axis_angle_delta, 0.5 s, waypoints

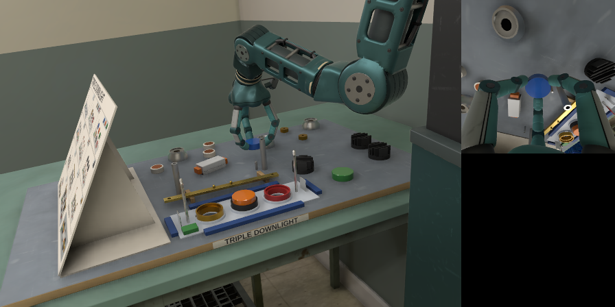R 429 198 893, 0 0 -100, -100 -8 0, 40, tips 0 -28 151, 24 14 152, -25 14 152. Base. Camera -470 389 1219, 92 -13 -36, -19 -98 -11

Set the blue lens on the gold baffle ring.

position: -6.4 -1.3 7.6; rotation: -0.47 0.87 0.12 0.2; gripper: 2.5; thumb: 0.0 0.9 -0.3; index: -1.3 -0.7 -0.5; middle: 1.3 -0.7 -0.5
base: 0.0 0.0 0.0
